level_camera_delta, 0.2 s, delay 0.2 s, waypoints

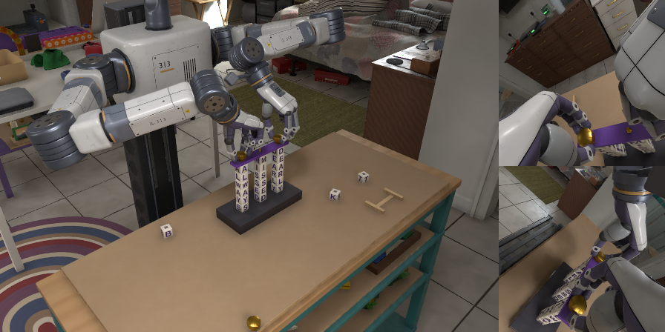R -27 549 933, 0 100 0, 66 0 75, 23, tips 15 25 124, 24 62 126, 6 64 125, -10 40 66, -22 39 59. L 69 549 1016, 0 100 0, -86 0 51, 20, tips 15 -28 124, 24 -63 126, 6 -63 125, -10 -40 64, -21 -39 58. Base. Camera 1564, -1 53 85, 100 1 0

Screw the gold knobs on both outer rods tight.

R500500499500589500483t501519495i498491496m499488496r500500495l501501497 L500500500500590500485t502478492i498512496m500510496r500500495l500500497 B500500500
